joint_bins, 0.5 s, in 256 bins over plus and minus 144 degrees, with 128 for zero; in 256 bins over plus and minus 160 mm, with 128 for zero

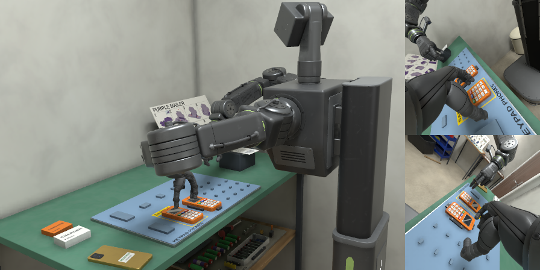R joints 100 38 -109 121 100 -39 -15, 387 -8 123, -1 0 -100, -1 100 0, 30, tips 13 10 91, 13 69 91, 6 36 62, -8 34 56, -18 32 50. L joints 107 84 -123 131 112 -52 -57, 330 230 93, 0 0 -100, 0 100 0, 67, tips 13 1 104, 20 -79 106, 6 -79 106, -8 -34 56, -18 -33 50. Torso joints 730. Base. Camera -352 1107 545, 56 -80 -23, -82 -57 -3

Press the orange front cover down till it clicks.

done
